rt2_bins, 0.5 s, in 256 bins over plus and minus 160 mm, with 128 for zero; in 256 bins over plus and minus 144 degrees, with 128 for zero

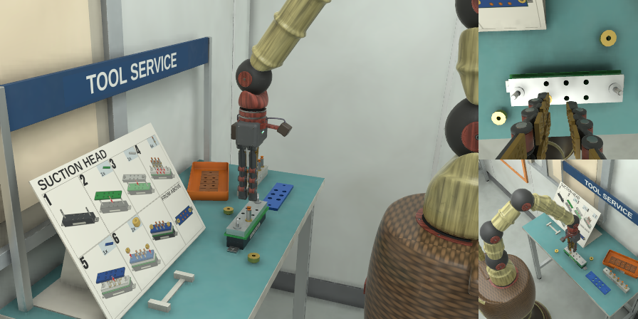R 513 -46 122, 0 0 -100, 12 -99 0, 21. Base. Camera 45 985 605, 41 -85 -34, -90 -44 3

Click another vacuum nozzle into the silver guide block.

0 179 24 123 128 128 128 215 128 128 128
